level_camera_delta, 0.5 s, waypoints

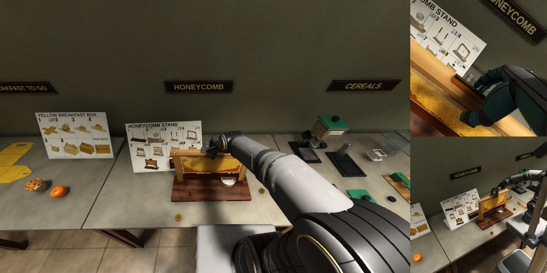R 31 501 404, -19 98 0, -2 -1 100, 47, tips 13 10 104, 19 69 105, 5 69 105. Base. Head 0 45. Camera 784, 0 71 71, 100 0 0

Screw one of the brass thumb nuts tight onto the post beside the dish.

R528459500500500500504t500498500i500502500m500502500 B500500500 E500500
